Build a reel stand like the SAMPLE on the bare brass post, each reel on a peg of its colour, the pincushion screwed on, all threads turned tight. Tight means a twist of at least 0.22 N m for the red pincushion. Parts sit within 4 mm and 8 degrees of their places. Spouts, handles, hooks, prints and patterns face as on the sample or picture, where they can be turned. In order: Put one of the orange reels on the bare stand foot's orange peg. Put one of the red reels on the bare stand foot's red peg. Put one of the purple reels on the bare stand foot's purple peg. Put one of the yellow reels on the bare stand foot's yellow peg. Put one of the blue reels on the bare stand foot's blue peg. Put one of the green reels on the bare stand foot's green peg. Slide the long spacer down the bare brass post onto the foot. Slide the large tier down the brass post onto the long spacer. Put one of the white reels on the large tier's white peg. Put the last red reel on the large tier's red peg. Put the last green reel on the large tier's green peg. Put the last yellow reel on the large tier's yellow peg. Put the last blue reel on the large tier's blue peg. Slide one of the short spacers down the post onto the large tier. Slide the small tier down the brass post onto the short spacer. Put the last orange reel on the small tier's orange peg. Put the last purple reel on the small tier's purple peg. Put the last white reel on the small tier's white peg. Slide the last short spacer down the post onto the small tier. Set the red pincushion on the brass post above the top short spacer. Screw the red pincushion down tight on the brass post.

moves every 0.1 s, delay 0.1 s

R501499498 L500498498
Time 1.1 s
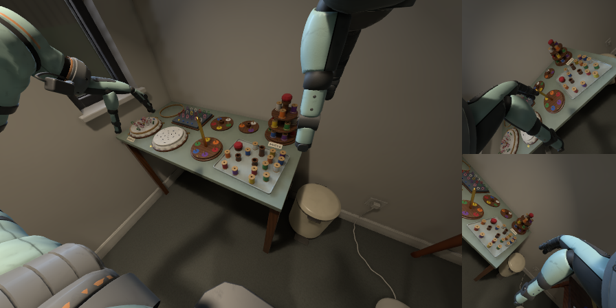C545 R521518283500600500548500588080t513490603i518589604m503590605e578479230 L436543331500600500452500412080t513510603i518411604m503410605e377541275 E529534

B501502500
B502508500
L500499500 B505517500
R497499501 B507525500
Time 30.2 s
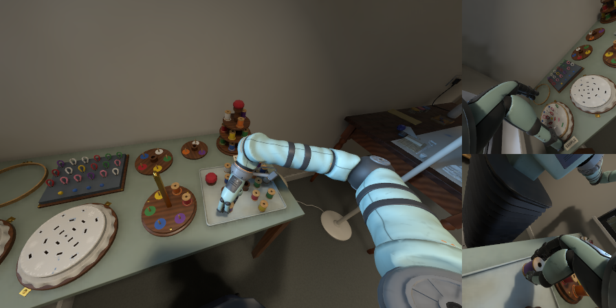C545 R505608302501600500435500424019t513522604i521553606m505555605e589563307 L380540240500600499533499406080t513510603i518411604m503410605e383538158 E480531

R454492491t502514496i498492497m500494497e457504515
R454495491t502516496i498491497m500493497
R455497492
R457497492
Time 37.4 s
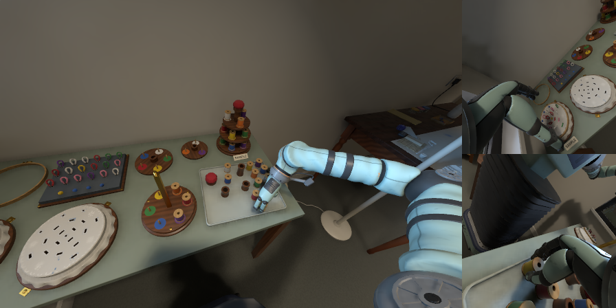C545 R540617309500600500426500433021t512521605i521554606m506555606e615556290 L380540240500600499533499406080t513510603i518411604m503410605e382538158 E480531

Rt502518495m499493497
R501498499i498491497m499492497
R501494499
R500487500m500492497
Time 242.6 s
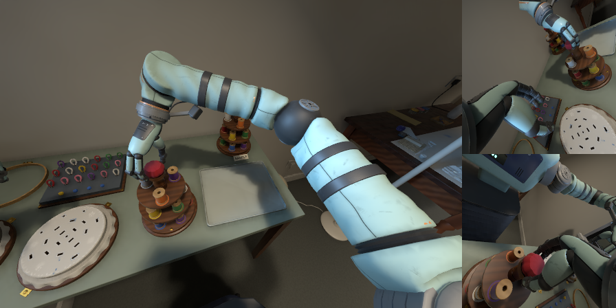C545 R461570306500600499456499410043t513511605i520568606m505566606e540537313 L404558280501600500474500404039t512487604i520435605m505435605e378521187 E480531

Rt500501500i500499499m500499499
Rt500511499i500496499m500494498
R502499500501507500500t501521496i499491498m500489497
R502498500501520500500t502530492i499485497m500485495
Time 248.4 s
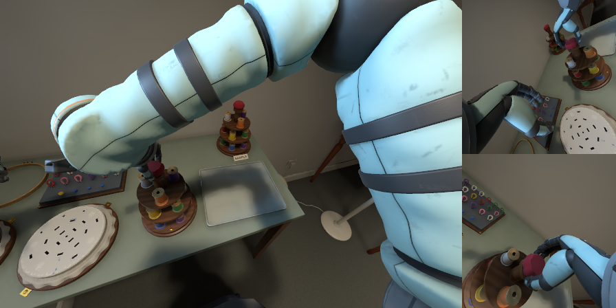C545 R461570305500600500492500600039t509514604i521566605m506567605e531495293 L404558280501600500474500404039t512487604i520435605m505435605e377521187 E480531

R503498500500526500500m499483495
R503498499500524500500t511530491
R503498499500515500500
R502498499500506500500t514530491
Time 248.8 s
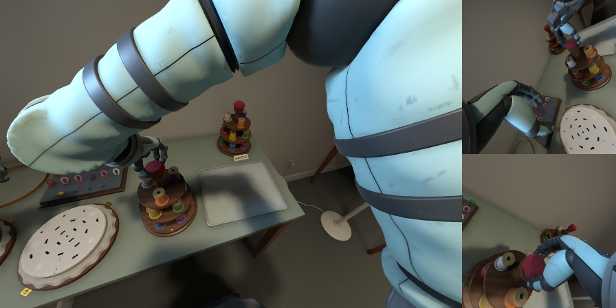C545 R462570306500600500529500596038t506514604i522565605m506566605e522492285 L404558280501600500474500404039t512487604i520435605m505435605e378521187 E480531

R502498499
Rt516530491i496484497
Rt512523495i497488498m499488497
Rt504508499i499496499m500496499
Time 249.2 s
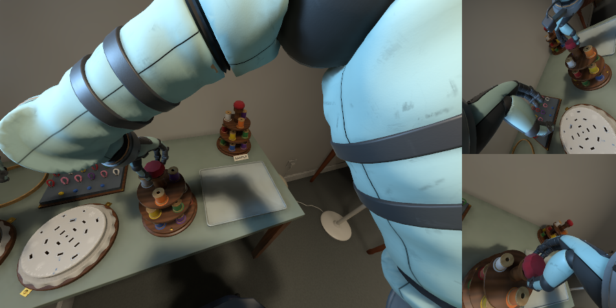C545 R462570306500600500532500595038t507514604i522565605m506566605e521492284 L404558280501600500474500404039t512487604i520435605m505435605e378521187 E480531

Rt499500500i500501500m500501500
Rt499499500i500501500m500501500
Rt500499500i500502500m500502500
Rt500498500i500502500m500502500
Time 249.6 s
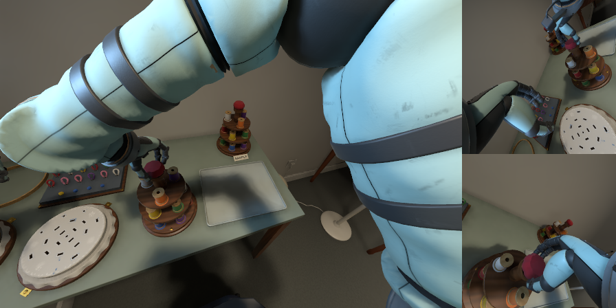C545 R461570306500600500533500594042t505512604i522567605m506568605e521492284 L404558280501600500474500404039t512487604i520435605m505435605e377521187 E480531

Rt501494500i499505500m500505500
Rt504491500i499508500m499507500
Rt505494500i498505500m499505500
Rt505498500m499501500
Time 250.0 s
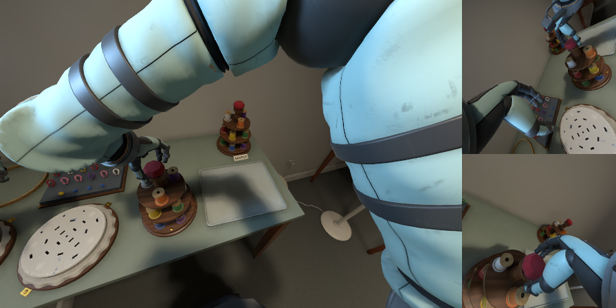C545 R461570306500600500534500594055t508505604i522573605m506574605e521492284 L404558280501600500474500404039t512487604i520435605m505435605e377521188 E480531

Rm500499500
hold
Rt501500500
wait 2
R501494499500497500500t501495500i500505500m500505500
R502488499500494500500t501493500i500506500m500507500
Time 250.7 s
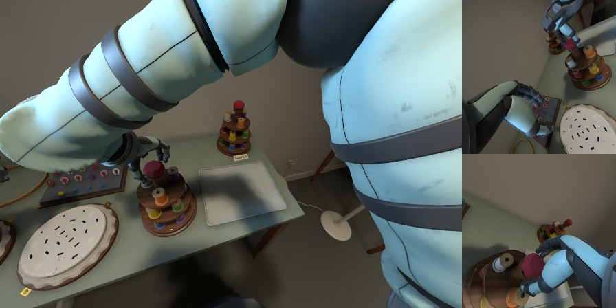C545 R461570306500600500534500594056t512505604i520574605m506574605e521492284 L404558280501600500474500404039t512487604i520435605m505435605e377521188 E480531

R506479499500490500500
R511470500500485500500
R521467501500483500500
R532468502500482501500
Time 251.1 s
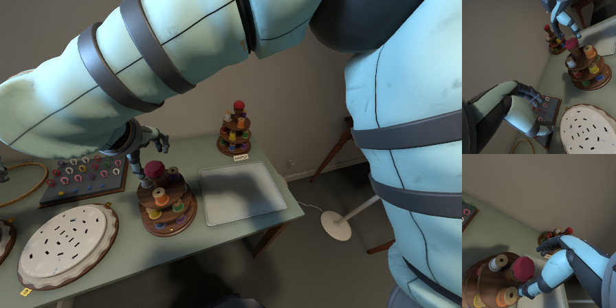C545 R465560306500600500515500599069t513498604i520580605m506581605e534487287 L404558280501600500474500404039t512487604i520435605m505435605e378521188 E480531

R541477505500482500500
R546487509500482500500
R548497510500482500500
R549505510500483499500
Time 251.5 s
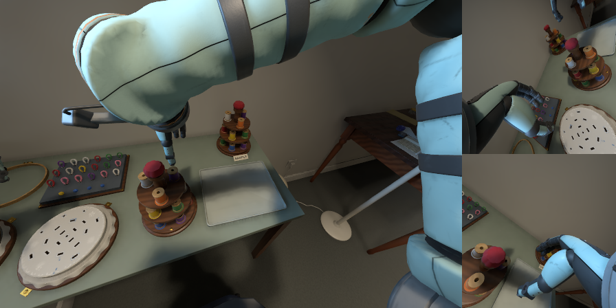C545 R482552309499600500487500599070t513498604i520580605m506581605e562488293 L404558280501600500474500404039t512487604i520435605m505435605e377521188 E480531

R546509509500483499500
R541511508500484499500
R529509505500488499500
R515505502500493500500
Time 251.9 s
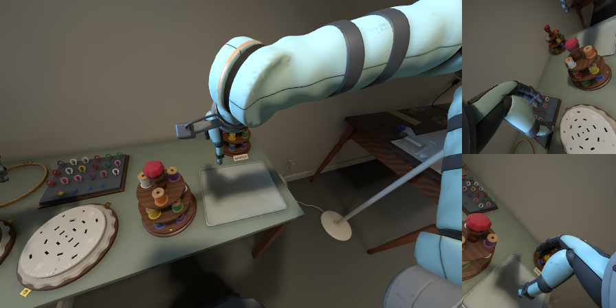C545 R499556313500600500465499594070t513498604i520580605m506581605e581496295 L404558280501600500474500404039t512487604i520435605m505435605e377521187 E480531

R505501500500497500500
hold
R500499499
hold
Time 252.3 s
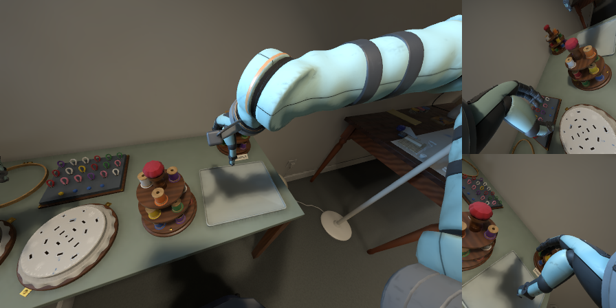C545 R503558313500600501458499591070t513498604i520580605m506581605e587500295 L404558280501600500474500404039t512487604i520435605m505435605e377521187 E480531

hold
hold
hold
hold
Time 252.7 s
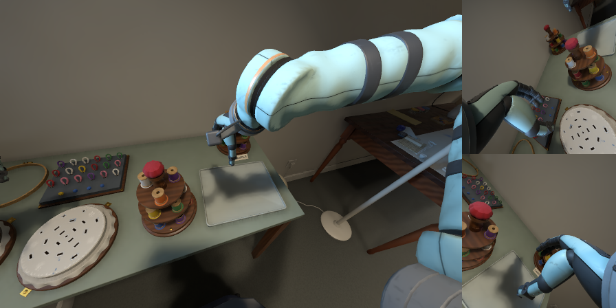C545 R503558313500600501458499591070t513498604i520580605m506581605e587500295 L404558280501600500474500404039t512487604i520435605m505435605e377521187 E480531

hold
hold
hold
hold
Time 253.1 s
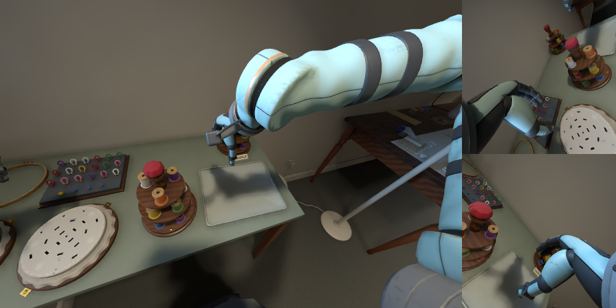C545 R503558313500600501458499591070t513498604i520580605m506581605e587500295 L404558280501600500474500404039t512487604i520435605m505435605e377521187 E480531

done
